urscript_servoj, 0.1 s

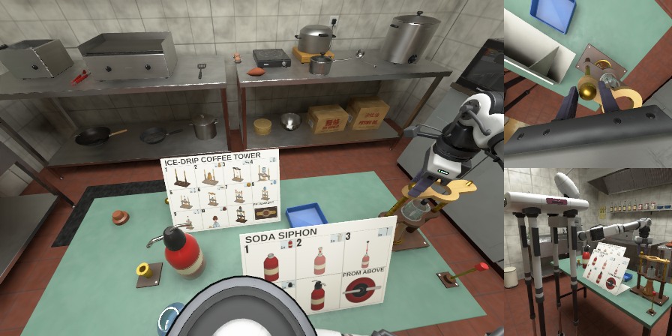R joints 104 99 -80 86 -81 100 -62, 515 -486 1075, 0 0 -100, 71 -70 0, 38. Torso joints 683. Base. Head -7 46. Camera 250 -10 1476, 69 -8 -72, -12 -99 0
servoj([1.8226, 1.7318, -1.3956, 1.5079, -1.4217, 1.7498, -1.0835])
rq_move(168)
set_torso([0.683])
set_base([0.000, 0.000, 0.0000])
set_head([-0.1220, 0.7988])

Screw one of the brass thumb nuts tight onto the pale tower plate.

servoj([1.8251, 1.7486, -1.4103, 1.5053, -1.4022, 1.7353, -1.5761])
set_torso([0.682])
set_head([-0.1241, 0.7982])
